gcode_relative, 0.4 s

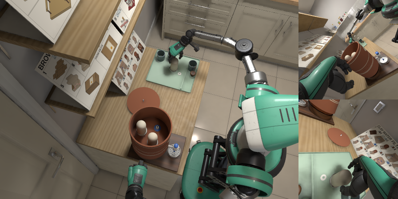R 506 -509 114, 0 -1 -100, 72 69 -1, 39, tips 15 10 124, 15 84 126, 6 44 74, -10 40 66, -22 39 59. L 485 298 389, 19 -25 -95, -4 97 -26, 24, tips 15 -27 124, 23 -67 125, 6 -66 125, -10 -40 66, -22 -40 59. Base. Camera 382 484 1556, 13 -42 -90, -96 -29 0

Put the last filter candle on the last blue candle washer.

T1 G91 G1 X0.8 Y0.5 Z-8.2 A0.6 B0.1 C0.7 S30.8
T1 M100 (thumb) 0.9 4.4 0.0
T1 M100 (index) 0.1 -6.2 0.0
T2 G91 G1 X0.0 Y0.0 Z0.0 A0.0 B0.0 C0.0 S23.8
